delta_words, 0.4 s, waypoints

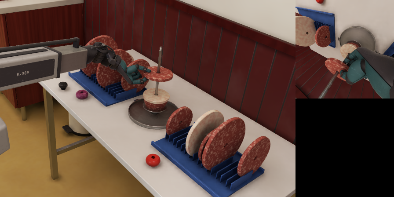R 53 677 1327, 98 -13 14, 14 98 -11, 9, tips 14 37 120, 23 62 122, 5 60 122, -8 29 64, -17 31 57. Base. Camera 886, 4 52 86, 100 -7 0

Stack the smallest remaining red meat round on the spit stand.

R down 52 tipnear 1 cw 1 tipleft 7 close 9t501521490i499489497m500486493r500500499l500500501 B500500500
